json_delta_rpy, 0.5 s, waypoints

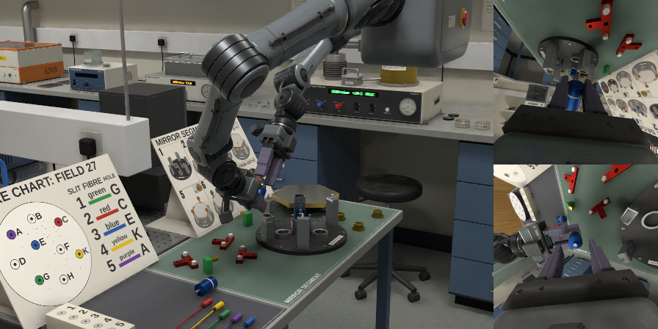R 316 157 209, 0 64 -77, -1 -77 -64, 48. L 317 207 149, -1 -76 -65, 100 -1 0, 29. Base. Camera -481 1535 695, 51 -82 -27, -85 -52 -2

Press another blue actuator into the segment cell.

{"right": {"position": {"x": 1.0, "y": 30.2, "z": -34.2}, "rotation": {"roll": 0.4, "pitch": -0.3, "yaw": 0.0}, "grip": 0.09}, "left": {"position": {"x": 0.0, "y": 0.0, "z": 1.0}, "grip": 0.00}, "base": {"forward": 0.0, "left": -0.1, "turn_left": 0.0}}
